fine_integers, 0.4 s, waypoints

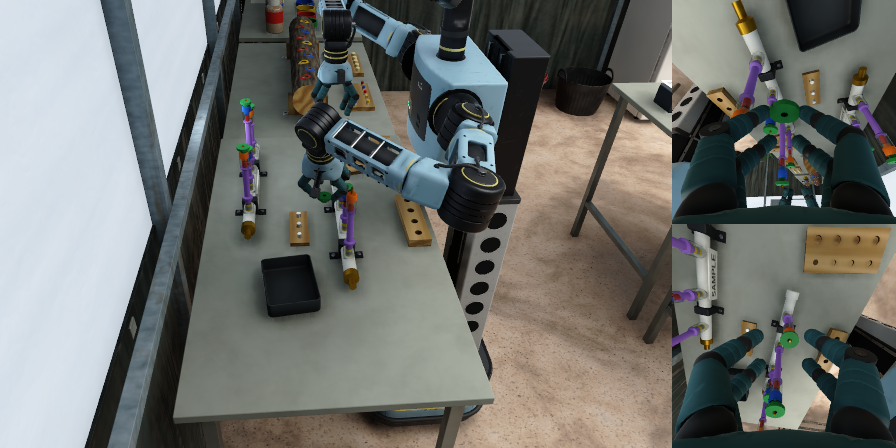R 317 -86 280, 0 0 -100, -97 -25 0, 42, tips 19 -29 131, 19 29 131, -19 29 131, -19 -29 131. L 362 231 244, -10 -42 -90, 96 -27 2, 27, tips 19 22 131, 19 -21 131, -19 -16 130, -19 17 130. Base. Camera 442 1222 904, -8 -79 -61, -100 9 2
31658,-8593,27998,-24854,19207,-26,4165,1894,-2891,13133,1857,2894,13113,-1857,2875,13088,-1857,-2906,13081,36195,23128,24383,22499,16936,-4965,2684,1855,2180,13096,1857,-2124,13109,-1857,-1577,12965,-1857,1675,12964,0,0,0

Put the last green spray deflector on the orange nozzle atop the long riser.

31682,-8613,27993,-24861,19209,-46,4216,1894,-2902,13132,1857,2897,13112,-1857,2866,13081,-1857,-2933,13082,30236,22024,28116,24541,14544,-5628,1286,1855,1945,13045,1857,-1778,13010,-1857,-1910,13063,-1857,2019,13059,-20,10,1
